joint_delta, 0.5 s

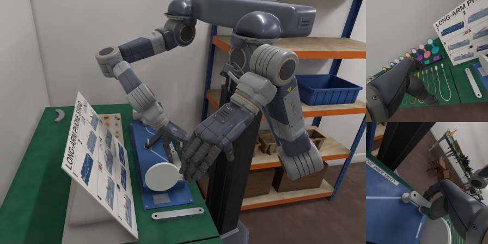R joints -3 70 -94 82 -74 68 89, 265 143 100, 7 20 -98, -96 27 -1, 18, tips 15 28 124, 24 61 125, 8 62 126, -10 43 56, -22 42 51. L joints 91 49 -41 123 65 -110 -1, 337 399 279, 0 0 -100, -100 0 0, 96, tips 15 12 123, 21 -106 124, 4 -106 125, -13 -107 122, -28 -104 102. Torso joints 618. Base. Camera 627 754 613, -46 -75 -47, -87 49 6

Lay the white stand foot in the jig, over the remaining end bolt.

R500495496497495494495485t504534485i497485495m498484492r500500500l501499500 B500500500
